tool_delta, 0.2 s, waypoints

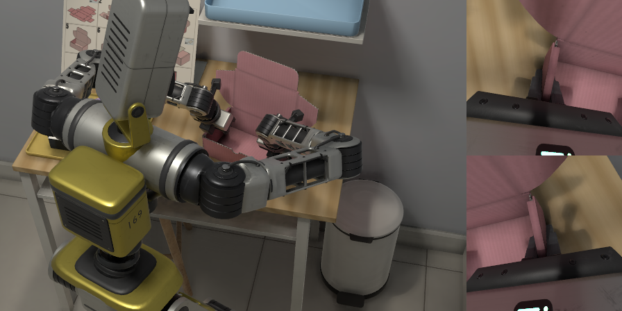R 133 1438 1431, 25 88 40, 85 0 -53, 9. L -45 1434 1542, 26 86 43, 85 0 -52, 10. Base. Camera 1457, -1 71 71, 100 1 0

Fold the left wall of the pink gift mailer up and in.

R493500516500502501499 L490501517500499500499
